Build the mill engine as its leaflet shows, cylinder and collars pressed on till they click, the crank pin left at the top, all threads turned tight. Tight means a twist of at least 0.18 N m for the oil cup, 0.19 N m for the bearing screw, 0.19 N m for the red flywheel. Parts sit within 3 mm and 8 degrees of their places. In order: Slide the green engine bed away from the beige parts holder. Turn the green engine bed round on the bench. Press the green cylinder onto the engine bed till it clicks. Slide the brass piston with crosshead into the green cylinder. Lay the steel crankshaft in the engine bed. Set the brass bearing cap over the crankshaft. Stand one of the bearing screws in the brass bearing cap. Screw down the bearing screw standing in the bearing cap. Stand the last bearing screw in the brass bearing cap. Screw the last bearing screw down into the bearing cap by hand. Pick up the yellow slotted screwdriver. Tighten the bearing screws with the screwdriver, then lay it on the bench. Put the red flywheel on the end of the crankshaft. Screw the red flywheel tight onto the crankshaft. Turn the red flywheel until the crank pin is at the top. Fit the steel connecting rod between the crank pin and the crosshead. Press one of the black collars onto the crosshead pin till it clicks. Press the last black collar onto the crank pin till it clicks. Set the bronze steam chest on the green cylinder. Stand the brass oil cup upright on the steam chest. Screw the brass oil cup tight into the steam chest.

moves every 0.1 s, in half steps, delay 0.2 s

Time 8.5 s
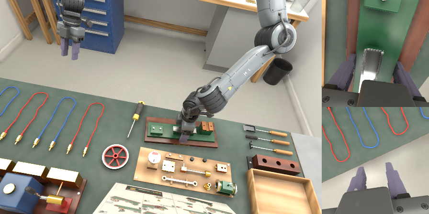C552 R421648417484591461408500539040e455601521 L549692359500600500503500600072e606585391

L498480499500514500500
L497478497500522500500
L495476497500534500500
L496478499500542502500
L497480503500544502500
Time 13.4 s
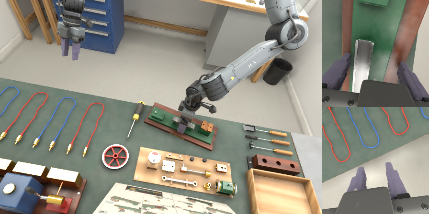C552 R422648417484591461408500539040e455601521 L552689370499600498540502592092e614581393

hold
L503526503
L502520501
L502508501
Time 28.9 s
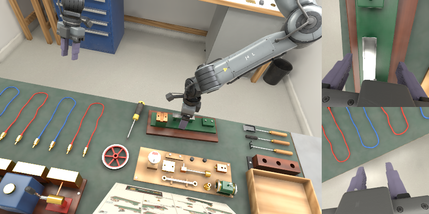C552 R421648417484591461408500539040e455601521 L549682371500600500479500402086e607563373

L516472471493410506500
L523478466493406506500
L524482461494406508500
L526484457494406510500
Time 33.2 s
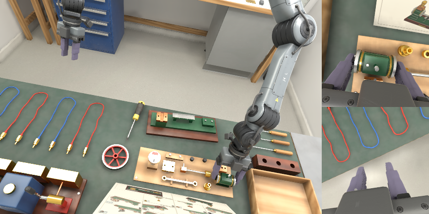C552 R421648417484591461408500539040e455601521 L586687307492591458402500518079e617577390

L500498500500500500460
L500500500500500500460
L502500500500500500460
L500500500
L500500500500500500460
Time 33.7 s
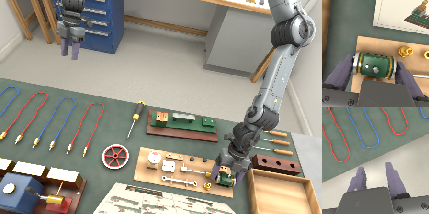C552 R421648417484591461408500539040e455601521 L586688307492591458402500519079e616577390

L498500500500500500490
L498500500500500500490
L498500500500500500490
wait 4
L498492500
L498484500e513484495
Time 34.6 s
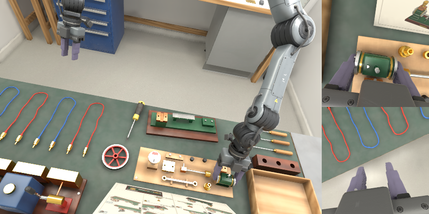C552 R421648417484591461408500539040e455601521 L586688307492591458402500518070e616577390

L502462500e529474499
L501440506e545466508
L500424525500498500500
L497420540500496500500
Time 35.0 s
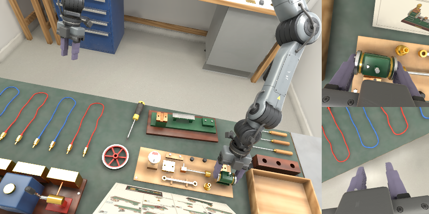C552 R421648417484591461408500539040e455601521 L586682308493591458402500518070e619575390

L495426555
L493436565500498500500
L492446576500496500500
L491456582500496502500
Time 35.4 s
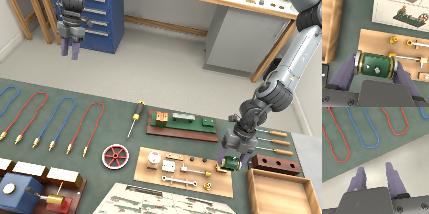C552 R421648417484591461408500539040e455601521 L585667318494591458401501516070e632565394

L491468589500496502500
L491474591500496500500
L490486593500496500500
L490496593498496500500
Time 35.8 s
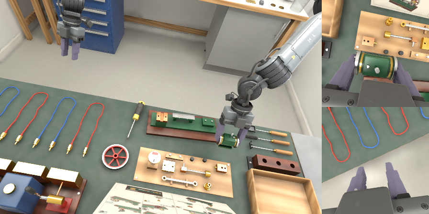C552 R421648417484591461408500539040e455601521 L583658337495591458401500513070e642554399

L490512593500496500500
L491526589500494500500
L493542572e497524515
L495554557500496500500e491536514
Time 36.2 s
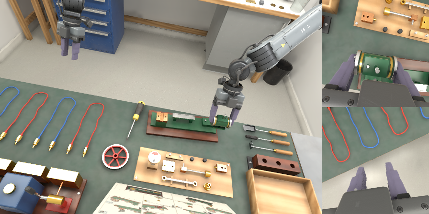C552 R421648417484591461408500539040e455601521 L581658355496591458401500510070e646550403

L498548533e491536513
L498534517
L501514504
hold
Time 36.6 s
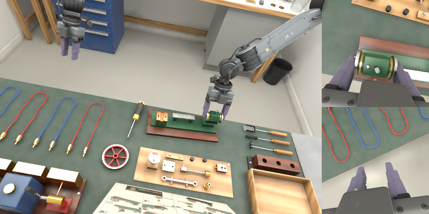C552 R421648417484591461408500539040e455601521 L579670368497591458400500507070e644557407

hold
hold
L501502506498500500500
L501508512
L502512518498498500500
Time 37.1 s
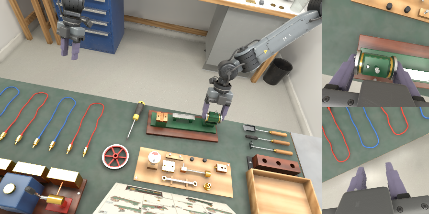C552 R421648417484591461408500539040e455602521 L579672368497591458400500507070e644559407

L502510516
L502508510498500500500
L500506502
hold
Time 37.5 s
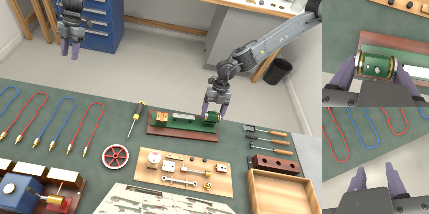C552 R421648417484591461408500539040e455602521 L580674371497590457400500506070e644561409

L500498500
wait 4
L502496500
hold
hold
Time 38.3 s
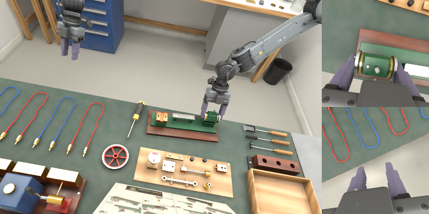C552 R421648417484591461408500539040e455602521 L580676372497590456400500506070e643562409

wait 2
L500498498
L500502498
L500502500
L500502500
L500504500
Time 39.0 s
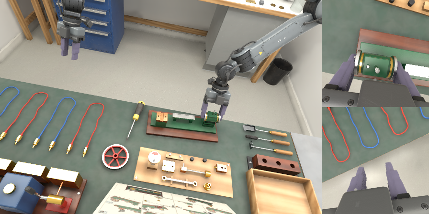C552 R421648417484591461408500539040e455602521 L580676371497590457400500506070e643562409

hold
hold
hold
L502500500
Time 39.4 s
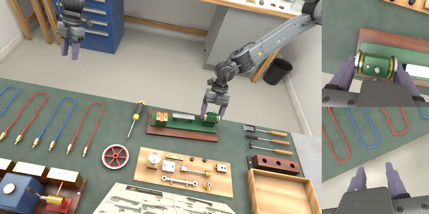C552 R421648417484591461408500539040e455602521 L580677372497590456400500506070e643563410

L502504500
L501508504
L501512506
L502516508
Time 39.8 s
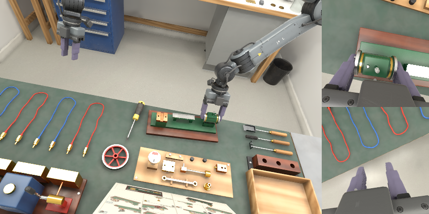C552 R421648417484591461408500539040e455602521 L580678372497590457400500506070e643563410

L502520510
L502520510502502500500
hold
hold
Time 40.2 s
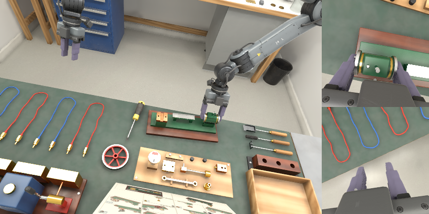C552 R421648417484591461408500539040e455601521 L580678372497590456400500506070e642564410

L502512508
L501506504
L500498502
L500494500
L500492500
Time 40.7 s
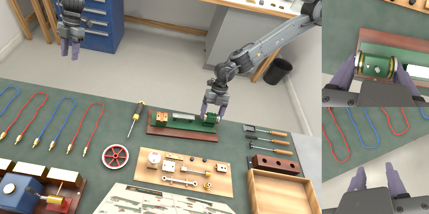C552 R421648417484591461408500539040e455602521 L580678372497590456400500506070e642564410

hold
hold
L502496500500500500500
hold
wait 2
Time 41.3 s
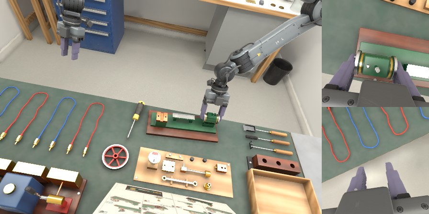C552 R421648417484591461408500539040e455602521 L580678372497590456400500506070e642564410

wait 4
L502500500500500500516
hold
hold
L500500500
hold
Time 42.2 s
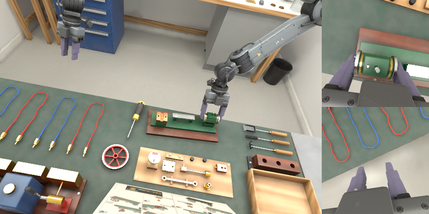C552 R421648417484591461408500539040e455602521 L580678372497590456400500506070e642563410

hold
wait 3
L499500502
L499500502502502500500
hold
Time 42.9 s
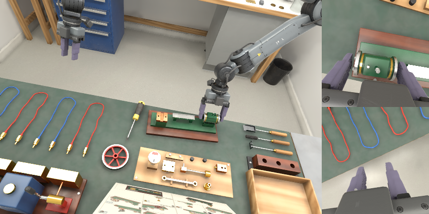C552 R421648417484591461408500539040e455602521 L580678371497590456400500506086e642563410

hold
hold
L501490504
L500478508500498500460
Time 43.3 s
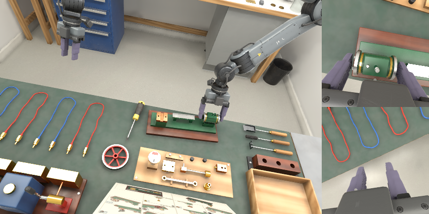C552 R421648417484591461408500539040e455602521 L580678372497590457400500507086e643563410

L501464514500498500460
L500452516500494500460
L497444513503484503500
L489442505505472505500
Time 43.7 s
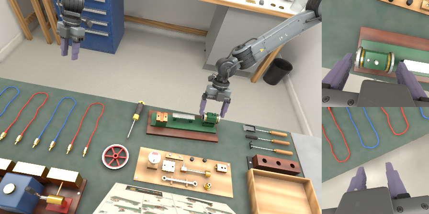C552 R421648417484591461408500539040e455602521 L580672374497590457400500506086e644560410

L480452486508464506460
L474466469508460506463
L470478454508456506500
L465490439506454507500
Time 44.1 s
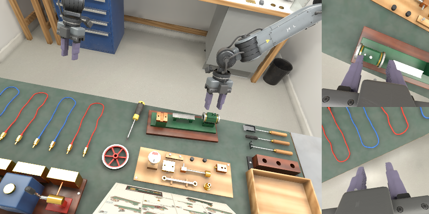C552 R421648417484591461408500539040e455602521 L577661373503592460401496483046e646555408

L462500429505452505500
L458506422505452503500e402620503
L457512418505454503500e384624514
L458522420503454503500e372610517
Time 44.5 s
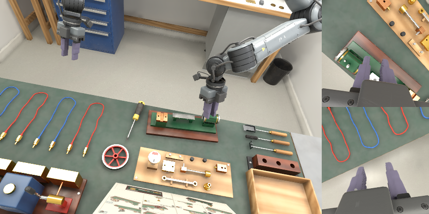C552 R421648417484591461408500539040e455602521 L569659359511594466413493451022e636571407

L458526422502456501500e372586508
L458528422500456500500e386556495
L461532423500456500500e407530481
L467534424500456500500e424510467
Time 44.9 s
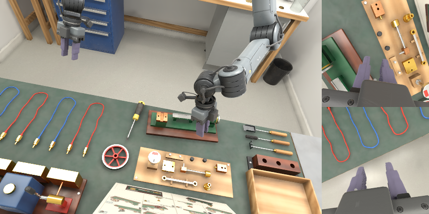C552 R421648417484591461408500539040e455602521 L560663341519595474435492424022e610594408

L469538425498456499500e434496456
L475542430495454497500e437490452
L482542443493456498500
L490534459493466498500
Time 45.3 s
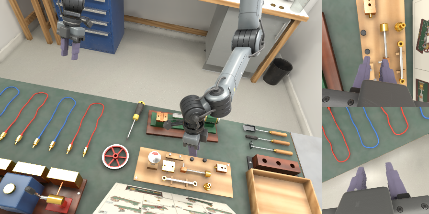C552 R421648417484591461408500539040e455601521 L553671325527594482464492407022e591597401

L498522476496476499500
L500512490
hold
hold
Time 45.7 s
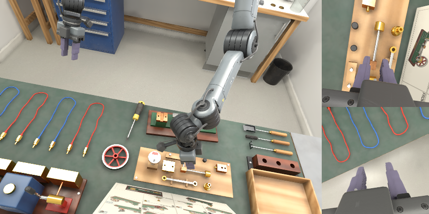C552 R421648417484591461408500539040e455602521 L551677317532594486487490401022e581594393

L504510499
L510524498
L516538496500502498500
L519550495
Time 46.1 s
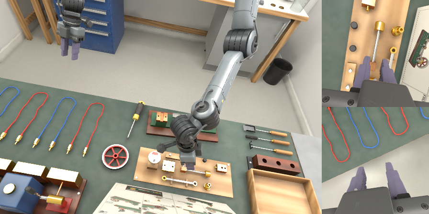C552 R421648417484591461408500539040e455602521 L552679317532594486487489401022e581593392

L515548494
L513540495
L509524496
L503512497
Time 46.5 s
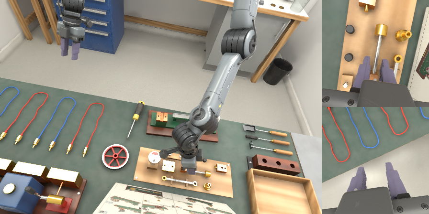C552 R421648417484591461408500539040e455602521 L556689316533593485486490402022e578592390

hold
hold
L502500500500500500478
hold
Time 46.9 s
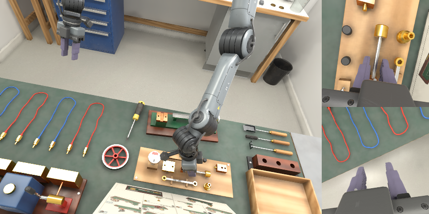C552 R421648417484591461408500539040e455602521 L556691315533593485486489402022e575591388

hold
hold
hold
hold
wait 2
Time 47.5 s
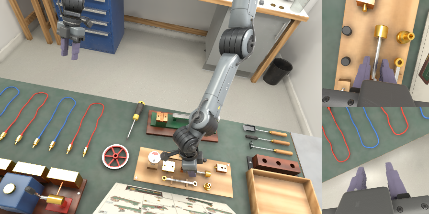C552 R421648417484591461408500539040e455602521 L557691315533593485486489402022e575591388

hold
hold
L500494502
L499484502
L493466506502500500500
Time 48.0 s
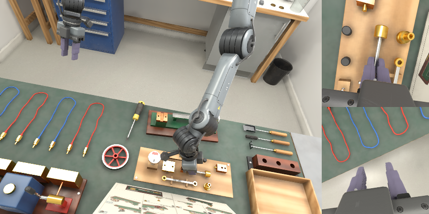C552 R421648417484591461408500539040e455602521 L557691315533593485486489402007e575591388

L487452515
L483440531504498499500
L483438547506498499500
L480444562508498500500
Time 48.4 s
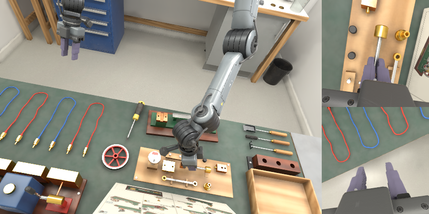C552 R421648417484591461408500539040e455602521 L555683318533593486486491401007e580593391

L484454578510496500500
L489464589510496498500
L492474595510496498500
L493484598510496498500
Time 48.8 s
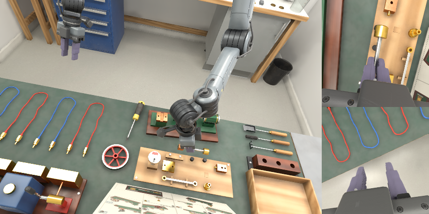C552 R421648417484591461408500539040e455602521 L551671332533594492488496401007e583600404

L495492600510498498500
L499502599510498498500
L505510596510496500500
L507520589512496499500
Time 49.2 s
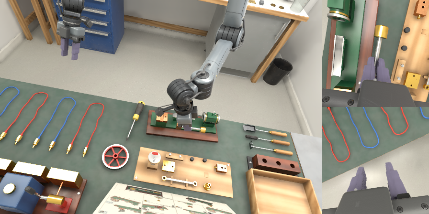C552 R421648417484591461408500539040e455602521 L550668354534594499490503401007e583606422

L510528576512496497500
L510526551508498498500
L509520529504498499500
L505510511
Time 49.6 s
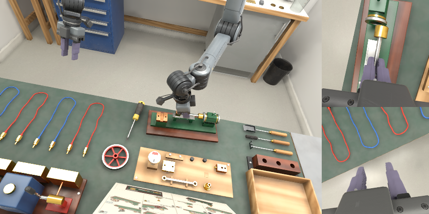C552 R421648417484591461408500539040e455602521 L551673372535593508493511401007e585608436

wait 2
L500500498
hold
L500504498
L501508496501500498500
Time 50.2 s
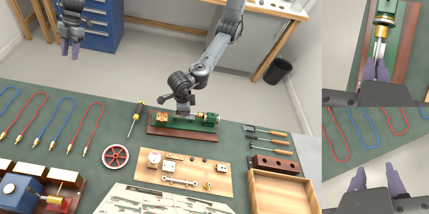C552 R421648417484591461408500539040e455602521 L552675374535593509494512401007e586608438

L503510495
L503510495
L503508495
L501504496
